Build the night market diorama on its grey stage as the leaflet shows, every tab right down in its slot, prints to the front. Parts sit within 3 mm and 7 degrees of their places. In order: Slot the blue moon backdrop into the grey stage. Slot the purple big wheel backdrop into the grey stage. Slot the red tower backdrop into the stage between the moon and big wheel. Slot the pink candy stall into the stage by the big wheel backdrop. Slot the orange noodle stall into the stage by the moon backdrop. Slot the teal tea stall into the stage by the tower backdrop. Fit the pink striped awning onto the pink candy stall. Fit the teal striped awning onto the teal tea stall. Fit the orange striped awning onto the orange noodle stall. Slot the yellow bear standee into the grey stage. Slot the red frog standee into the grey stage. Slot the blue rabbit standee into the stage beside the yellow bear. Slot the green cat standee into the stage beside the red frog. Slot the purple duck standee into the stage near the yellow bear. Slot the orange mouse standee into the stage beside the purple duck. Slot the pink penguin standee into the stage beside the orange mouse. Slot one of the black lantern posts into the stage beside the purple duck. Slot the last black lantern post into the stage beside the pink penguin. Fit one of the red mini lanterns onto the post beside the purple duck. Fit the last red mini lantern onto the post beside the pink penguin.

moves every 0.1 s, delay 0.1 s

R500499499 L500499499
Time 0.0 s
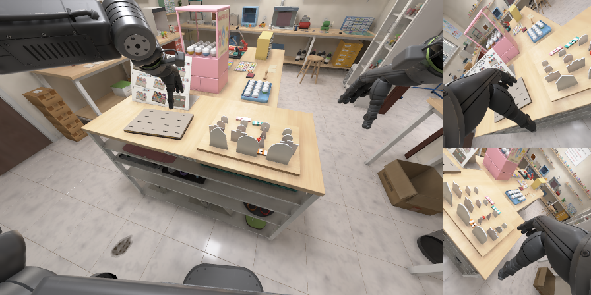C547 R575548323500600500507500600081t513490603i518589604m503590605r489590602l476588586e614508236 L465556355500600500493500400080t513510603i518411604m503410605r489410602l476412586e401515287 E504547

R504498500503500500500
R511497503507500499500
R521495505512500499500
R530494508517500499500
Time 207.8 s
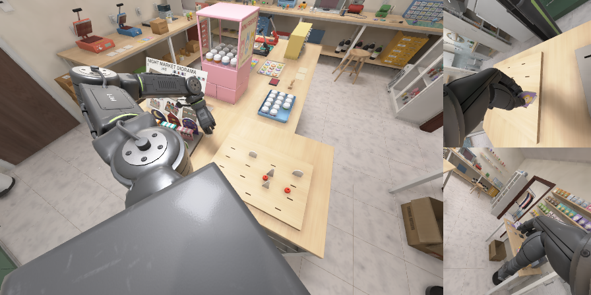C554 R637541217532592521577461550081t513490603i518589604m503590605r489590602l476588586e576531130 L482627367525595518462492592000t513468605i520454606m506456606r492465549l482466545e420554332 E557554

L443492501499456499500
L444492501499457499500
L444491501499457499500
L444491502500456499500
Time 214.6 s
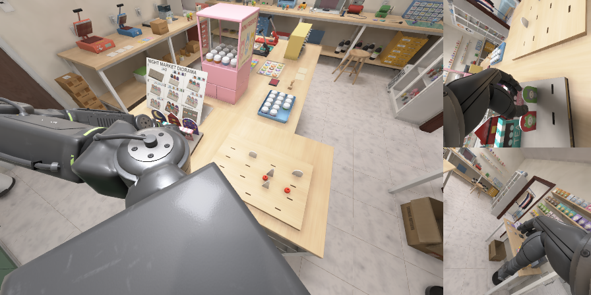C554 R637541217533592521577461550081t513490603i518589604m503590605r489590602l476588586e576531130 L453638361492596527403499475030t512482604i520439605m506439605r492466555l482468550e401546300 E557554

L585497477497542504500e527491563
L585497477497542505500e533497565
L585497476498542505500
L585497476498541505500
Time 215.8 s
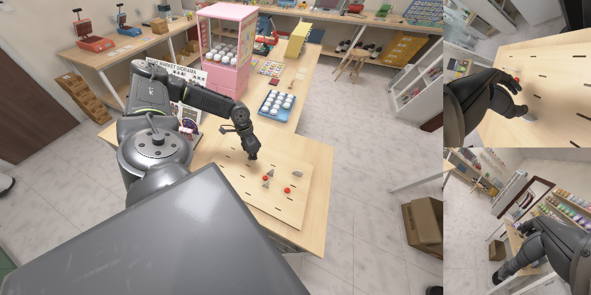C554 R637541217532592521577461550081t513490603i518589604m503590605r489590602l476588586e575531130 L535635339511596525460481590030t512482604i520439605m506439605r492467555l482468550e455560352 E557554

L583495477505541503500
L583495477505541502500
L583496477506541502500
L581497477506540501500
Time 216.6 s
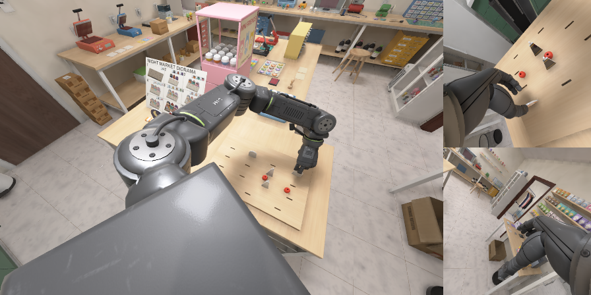C554 R637541217532592521577461550081t513490603i518589604m503590605r489590602l476588586e574531130 L583636327525595519540472588030t512482604i520439605m506439605r492467555l482468550e514565343 E557554

L510518498502507499500
L503514500501504499500
L500509500
L499506500
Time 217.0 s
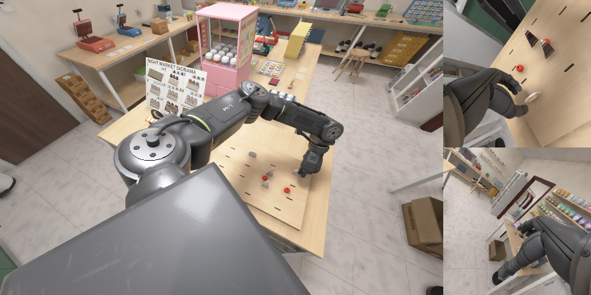C554 R637541217532592521577461550081t513490603i518589604m503590605r489590602l476588586e575531130 L586641326526595518545471584030t512482604i520439605m506439605r492467555l482468550e518567339 E557554

hold
L499501500
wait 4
L498499500
L497499501
hold
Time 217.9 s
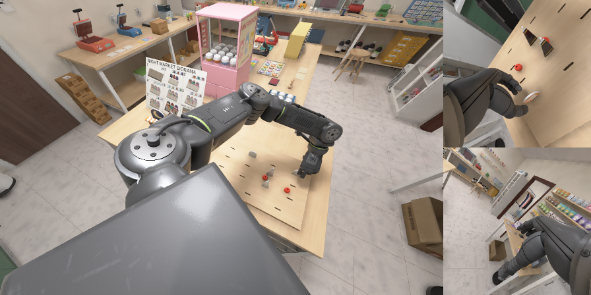C554 R637541217532592521577461550081t513490603i518589604m503590605r489590602l476588586e575531130 L586642326527595519545471584030t512482604i520439605m506439605r492467555l482468550e518568339 E557554

hold
L498499500
hold
hold
L499504500t500498500i500502500m500502500
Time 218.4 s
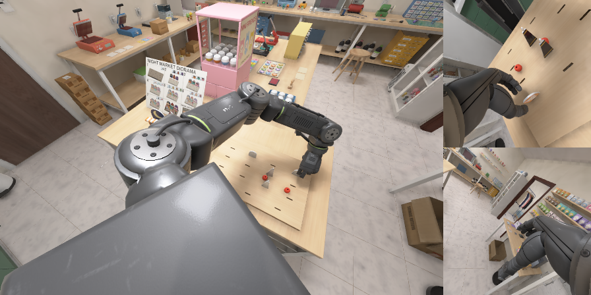C554 R637541217532592521577461550081t513490603i518589604m503590605r489590602l476588586e575531130 L586642326527595519545471584030t512482604i520439605m506439605r492467555l482468550e518568339 E557554

L498510500t500495500i500504500m500504500
L498516500
L499519500t500496500i500504500m500504500
L499519500t500496500i500504500m500504500
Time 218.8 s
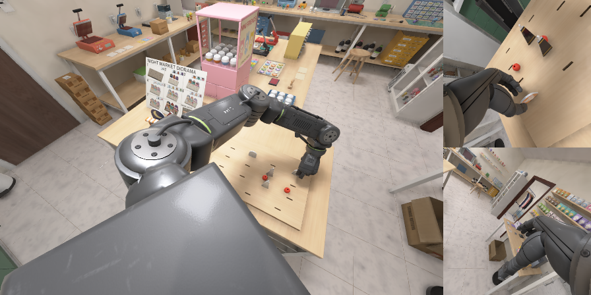C554 R637541217532592521577461550081t513490603i518589604m503590605r489590602l476588586e575531130 L586646326527595518545471584021t513477604i520443605m506443605r492467555l482468550e519571338 E557554

L499516500i500504500m500504500
L498511500t500497500i500504500m500504500
Lt500496500i500504500m500504500
Lt500496500i500504500m500504500
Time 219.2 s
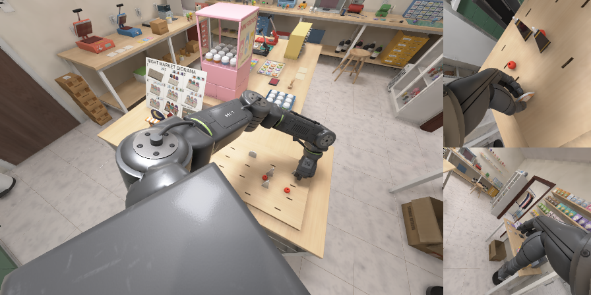C554 R637541217532592521577461550081t513490603i518589604m503590605r489590602l476588586e575531130 L586651326527595518545471584012t513473604i520448605m506448605r492467555l482468550e519573337 E557554

Lt500496500i500504500m500504500
L499498500t500496500i500505500m500504500
L499495500t500496500i500505500m500505500
L499492500t500496500i500505500m500505500
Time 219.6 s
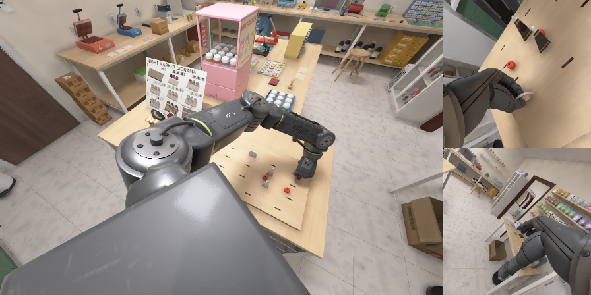C554 R637541217532592521577461550081t513490603i518589604m503590605r489590602l476588586e575531130 L586651326527595519545471584003t513469605i520453606m506453605r492467555l482468550e519573337 E557554

L499489500t500501500i500502500m500505500
L498486500t500495498i500502499m499501499
L498484500t501492497i499502498m499501498r500500498l500500498e500489504
L498483501
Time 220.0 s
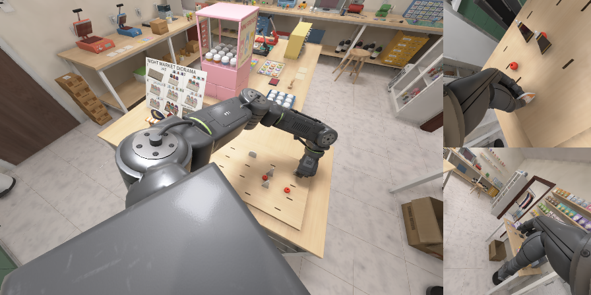C554 R637541217532592521577461550081t513490603i518589604m503590605r489590602l476588586e575531130 L586647326527594519545470584001t513468604i520454605m505455605r492467555l482468550e519571338 E557554

L499484501t501493498i499503499m500503499r500500497
L498487500i500504499l501500498
L499490500t500494499r500500498
L499493500
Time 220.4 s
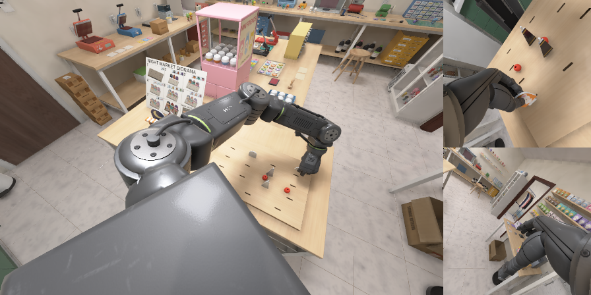C554 R637541217532592521577461550081t513490603i518589604m503590605r489590602l476588586e575531130 L586642326527594519545470584001t513467604i520454605m506454606r492467552l483468547e518568339 E557554

hold
Lm499504498r500499499l500499499
hold
hold
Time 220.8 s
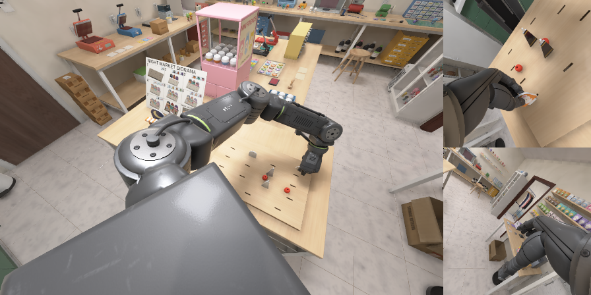C554 R637541217532592521577461550081t513490603i518589604m503590605r489590602l476588586e575531130 L586642326527595519545471584000t513467605i520455605m505454606r492466551l483467546e518568339 E557554

L497492500500498500500t501494498r499499499l500499499
L495484501500495500500
L490478502500491500500
L483477503499486500500
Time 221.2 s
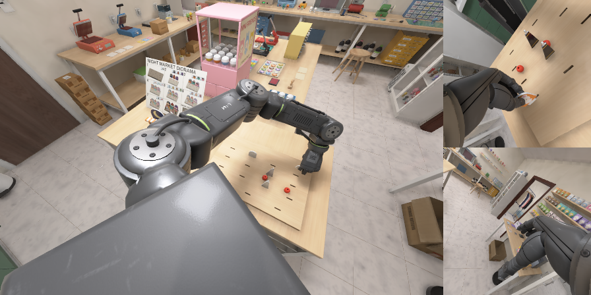C554 R637541217532592521577461550081t513490603i518589604m503590605r489590602l476588586e575531130 L585638327526594520542470586000t513468605i520454605m505454605r491465550l482466545e516566341 E557554

L471480506498477500500
L459485509497468500500e450487527
L450491512497462500500e440488527
L445496513496458500500e433488524
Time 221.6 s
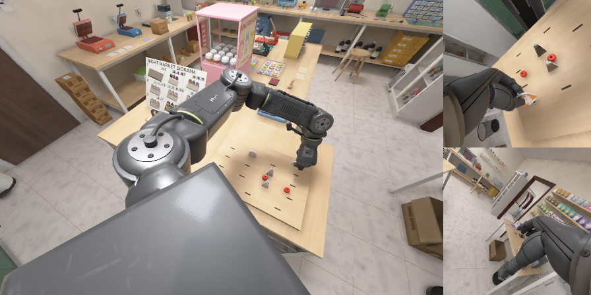C554 R637541217532592521577461550081t513490603i518589604m503590605r489590602l476588586e575531130 L574633329519595526513472595000t513467605i520455605m505454605r491465550l482466545e502561350 E557554

L442500513496457500500
L441501513496456499500
L441502512496456499500
L440502513496456498500
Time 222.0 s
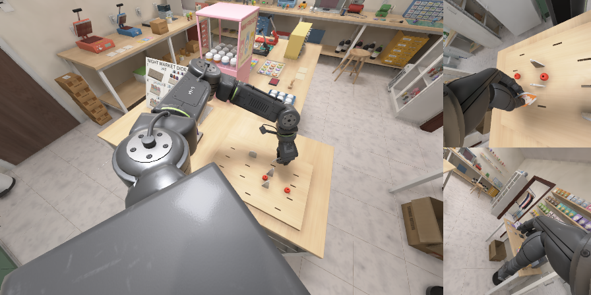C554 R637541217532592521577461550081t513490603i518589604m503590605r489590602l476588586e575531130 L555633334507596529466475591000t513467605i520455605m505454605r491465550l482466545e479559355 E557554

L439502513497457498500
L438502514497457498500
L437502514497457497500
L436503514498456497500
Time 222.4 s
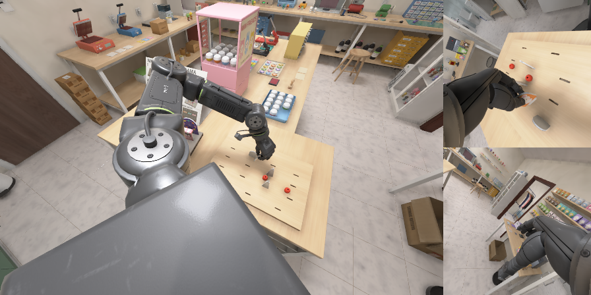C554 R637541217532592521577461550081t513490603i518589604m503590605r489590602l476588586e575531130 L535634339496596526427479565000t513467605i520455605m505454605r491465550l482466545e454557352 E557554

L434502515498456497500
L431502516499456497500
Re500499500 L428502517499456496500e432487458
L426503517500457496500e435486452
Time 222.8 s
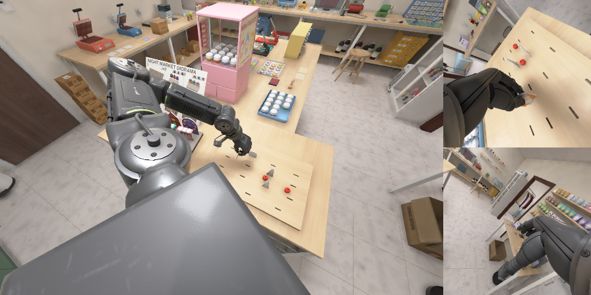C554 R637541217532592521577462550081t513490603i518589604m503590605r489590602l476588586e575531130 L513635344488597521404483522000t513468605i520455605m505454605r491465550l482466545e431553341 E557554

L423503517500457496500e437489444
L419503518501457496500
L416503519502457496500
L413504519502458496500
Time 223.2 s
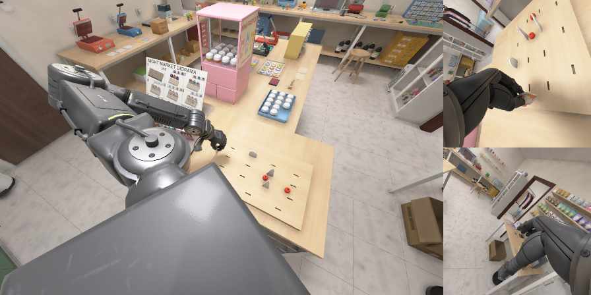C554 R637541217532592521577462550081t513490603i518589604m503590605r489590602l476588586e576531130 L488636350484598515404488475000t513468605i520455605m505454605r491465550l482466545e412550322 E557554

L412504520502459497500e462499428
L411504520503461497500e471503431
L411504520503463498500e479500440
L410504520504465498500e487495453
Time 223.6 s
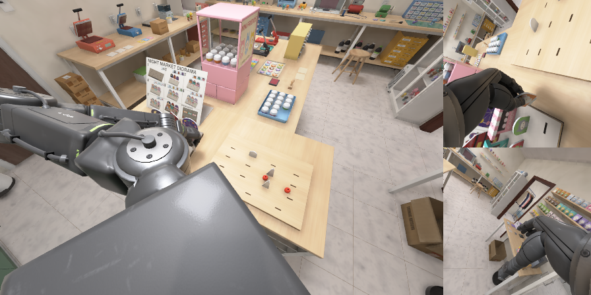C554 R637541217532592521577461550081t513490603i518589604m503590605r489590602l476588586e576531130 L463637356483598510421493439000t513468605i520455605m505454605r491465550l482466545e403550305 E557554

L410504520504466498500e492490465
L412504520504468499500
L422507519504472499500
L436511515504478500500
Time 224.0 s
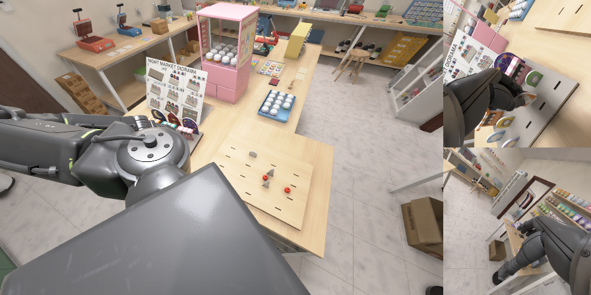C554 R637541217532592521577461550081t513490603i518589604m503590605r489590602l476588586e576530130 L431639363483598507452498412000t513468605i520455605m505454605r491465550l482466545e399547290 E557554

L458514510503485500500
L476515506
L490512504501496501500
L497509502
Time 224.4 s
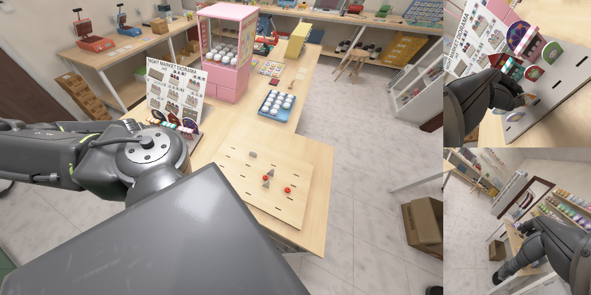C554 R637541217532592521577461550081t513490603i518589604m503590605r489590602l476588586e576530130 L420643366482598507464500407000t513468605i520455605m505454605r491465550l482466545e399552288 E557554

L499505501
hold
L500501500
hold
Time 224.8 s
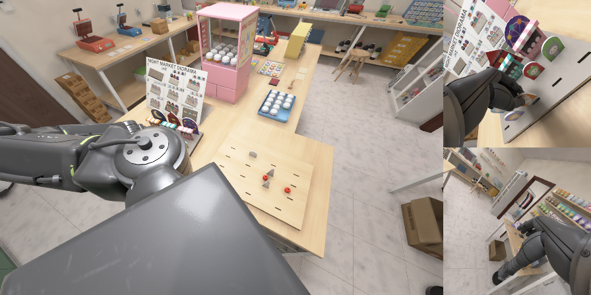C554 R637541217532592521577461550081t513490603i518589604m503590605r489590602l476588586e576530130 L420645366481598507465500406000t513468605i520455605m505454605r491465550l482466545e399554288 E557554

hold
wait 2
L502500500
hold
hold
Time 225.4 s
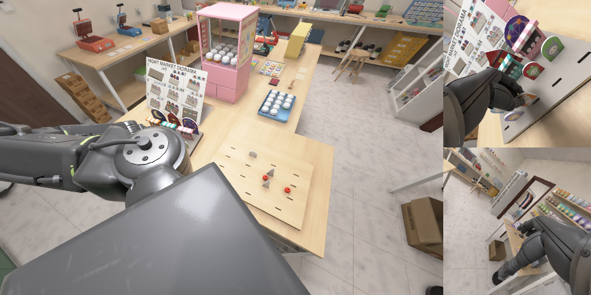C554 R637541217532592521577461550081t513490603i518589604m503590605r489590602l476588586e576530130 L420645366481598507465500406000t513468605i520455605m505454605r491465550l482466545e399555288 E557554

hold
L501502500499500499500
L501503500498500499500
L501504500
L500505500
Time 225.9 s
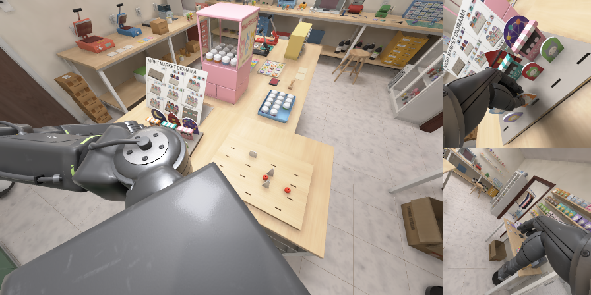C554 R637541217532592521577461550081t513490603i518589604m503590605r489590602l476588586e576530130 L421645366482598506464499407000t513468605i520455605m505454605r491465550l482466545e399554289 E557554

L500505500499501500500
L500505500
L500505500
L500506500500500500500
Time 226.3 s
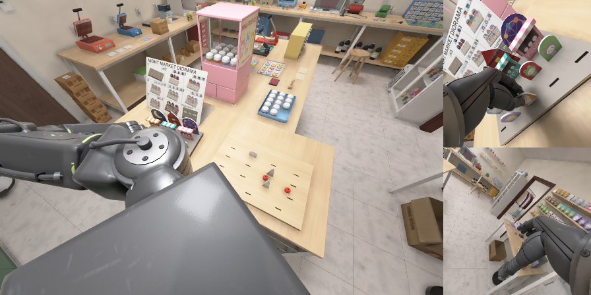C554 R637541217532592521577461550081t513490603i518589604m503590605r489590602l476588586e576530130 L421647366482598505464498407000t513468605i520455605m505454605r491465550l482466545e399555290 E557554

L500507500
L500507500
L501505500
L500504500
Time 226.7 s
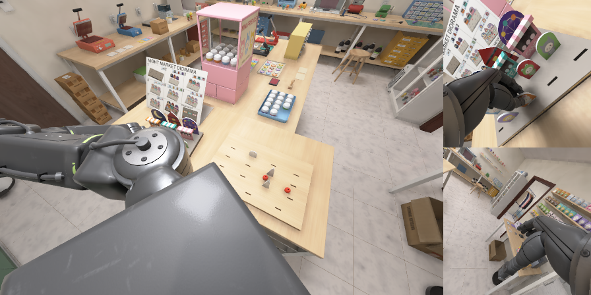C554 R637541217532592521577461550081t513490603i518589604m503590605r489590602l476588586e576530130 L421649366482598505464498407000t513468605i520454605m505455605r491465550l482466545e399557290 E557554

hold
hold
hold
L501501500502500499500t501497499i499502499m500502499
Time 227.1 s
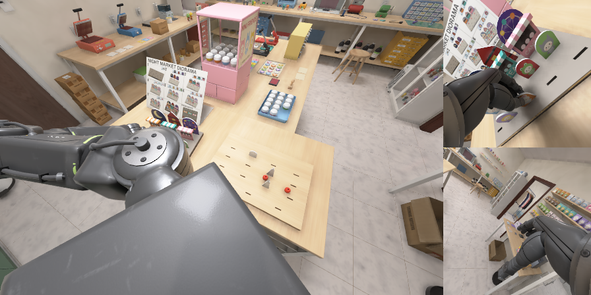C554 R637541217532592521577461550081t513490603i518589604m503590605r489590602l476588586e576530130 L421650366482598505464498407000t512468605i520455605m505455605r491465550l482466545e399557291 E557554

L500500499504500498500t500500501i500500501m500500501
L500499499506500497500t500501500i500499500m500499500e499510484
L499499498508500497500t500501500i500498500m500498500e499510482
L499498499508500497500t500502499i500497499m500497499e499506485
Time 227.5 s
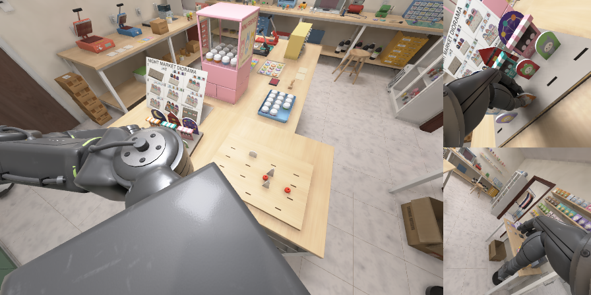C554 R637541217532592521577461550081t513490603i518589604m503590605r489590602l476588586e576531130 L421650366484598510464503407002t512469605i520454606m505454606r491465550l482466545e399560286 E557554

L500496498508500497500t500503500i500496500m500497500e499499490
L500488499t500508500i500492500m500492500r500500502l500500501e499489498
L501480499t500512500i500488500m500488500l500502502e498477500
L504471499l500501503
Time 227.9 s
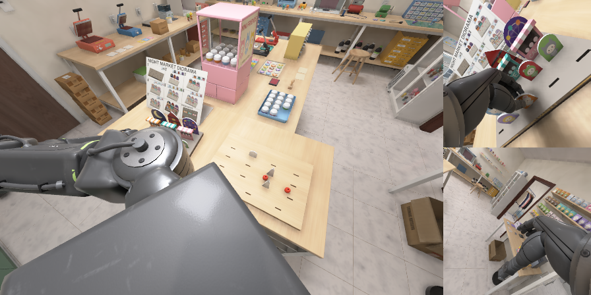C554 R637541217532592521577461550081t513490603i518589604m503590605r489590602l476588586e576531130 L421648366486598517464511407014t512474605i520448605m505448605r491465551l482466546e399558284 E557554

L509467499499500499500r500500502l500501503
L520468498498501499500
L533473497497501499500t501500500r500500502
L552482495495502499500l501500501
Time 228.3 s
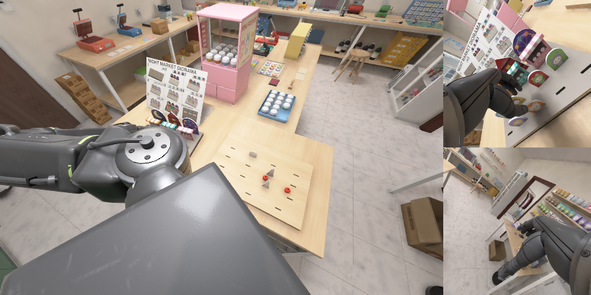C554 R637541217533592521577461550081t513490603i518589604m503590605r489590602l476588586e576531130 L423639366487598517464511407029t512482605i520440605m505440605r491465553l482467549e399550285 E557554

L567491494494502499500r500500501e505494530
L578498492493502499500e508501542
L584500492493503499500r500501501e512508551
L587502491492503499500e517515558
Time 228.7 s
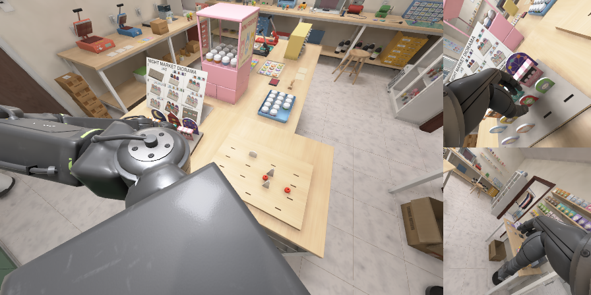C554 R637541217532592521577461550081t513490603i518589604m503590605r489590602l476588586e576531130 L442635364488599511463506407029t513482605i520440605m505440605r491465554l482467550e400546294 E557554

L587502491492503499500e524520562
L587502490492503499500e531523566
L587501490492503499500e541519571
L587501491493503499500e555512576
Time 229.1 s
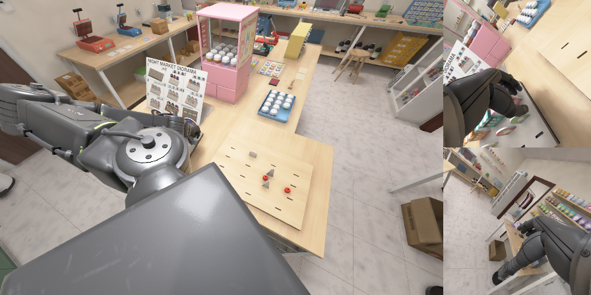C554 R637541217532592521577461550081t513490603i518589604m503590605r489590602l476588586e576531130 L474636360490599502460497409029t513482605i520440605m505440605r492466555l482467550e410554319 E557554

L587501491493503499500e567505576
L588501491492503499500e576503570
L588501490492503499500
L588501490492503499500
